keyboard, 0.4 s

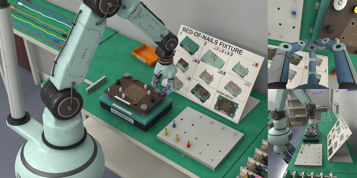R 74 1136 1348, 0 100 0, -55 0 84, 22, tips 0 -19 147, 17 9 146, -16 9 147. Base. Camera 2081, -3 64 77, 100 5 0

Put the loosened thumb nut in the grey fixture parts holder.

> d92 f38 s28 e48 x14
